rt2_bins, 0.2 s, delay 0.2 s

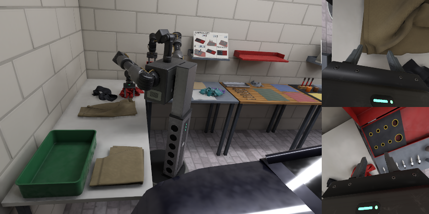R 475 -516 1082, 7 -15 -99, -91 -42 0, 50. L 433 -48 870, -16 23 -96, 82 57 0, 70. Base. Camera -552 1274 1626, 39 -80 -46, -88 -47 7

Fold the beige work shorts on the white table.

0 128 128 128 128 128 128 138 135 153 145 118 122 128 94 128 128 128
